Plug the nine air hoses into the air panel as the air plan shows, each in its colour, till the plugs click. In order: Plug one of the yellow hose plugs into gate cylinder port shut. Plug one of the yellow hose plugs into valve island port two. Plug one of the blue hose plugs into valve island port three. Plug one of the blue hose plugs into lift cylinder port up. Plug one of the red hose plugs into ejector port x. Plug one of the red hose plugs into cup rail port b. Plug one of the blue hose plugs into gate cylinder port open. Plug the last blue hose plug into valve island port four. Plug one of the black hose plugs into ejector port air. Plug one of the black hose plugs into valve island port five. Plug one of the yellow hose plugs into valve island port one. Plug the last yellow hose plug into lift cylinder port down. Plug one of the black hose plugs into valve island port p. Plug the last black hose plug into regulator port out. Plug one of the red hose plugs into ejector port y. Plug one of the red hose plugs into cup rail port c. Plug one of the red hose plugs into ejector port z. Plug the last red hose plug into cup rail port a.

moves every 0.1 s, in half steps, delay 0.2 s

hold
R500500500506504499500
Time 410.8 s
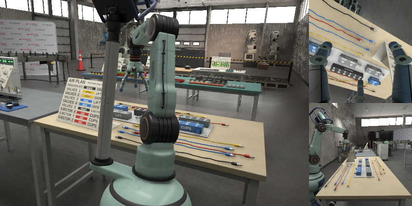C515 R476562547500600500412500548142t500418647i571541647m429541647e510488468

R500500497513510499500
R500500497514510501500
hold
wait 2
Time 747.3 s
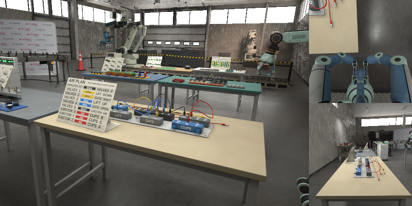C515 R688548624481598510582510556033t500475633i521512633m479512633e777490580

B500489514
B500487517
B500485520
B501483523
B501481526
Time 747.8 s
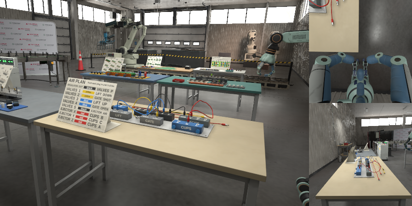C515 R687548623481598508578510561033t500475633i521512633m479512633e780490584

B500480528
B500478531
B501476533
B501474535
B501472537
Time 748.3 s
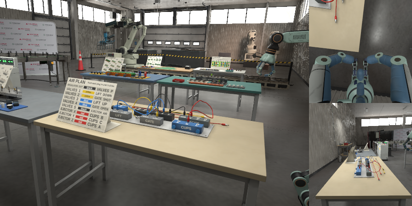C515 R687548621480598506571510570033t500475633i521512633m479512633e782490593

B501471539
B501469542
B501469543
B502467546
B502465548
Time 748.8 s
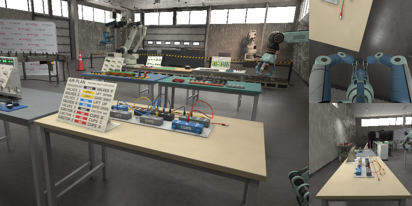C515 R686548618479598503560510580033t500475633i521512633m479512633e785490605

B502464548
B501463550
B501463550
B502462552
B502461553
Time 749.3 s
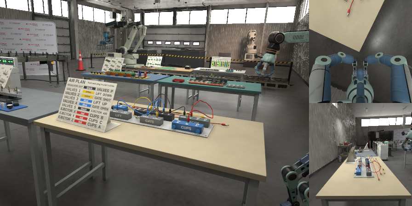C515 R686548615479598499544510589033t500475633i521512633m479512633e785490620

B502461554
B502461554
B502460556
B502460554
B502459555
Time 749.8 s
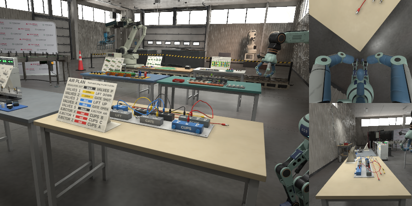C515 R686548611480598495525510596033t500475633i521512633m479512633e783490636

B502459556
B502460556
B502460554
B502461553
B502461553
